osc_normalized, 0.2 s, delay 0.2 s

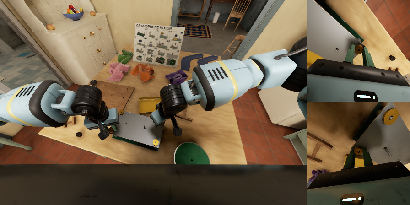R 408 -34 96, 18 11 -98, -57 82 -1, 23. L 367 194 93, 1 1 -100, -25 97 0, 24. Base. Head 0 52. Camera 175 0 536, 62 0 -79, 0 -100 0

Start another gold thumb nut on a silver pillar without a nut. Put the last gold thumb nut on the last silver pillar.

[0.000, 0.000, 0.000, 0.000, 0.000, 0.000, 0.34, 0.000, 0.000, 0.000, 0.000, 0.000, 0.000, 0.66, 0.000, 0.000, 0.000, 0.000, 0.000]
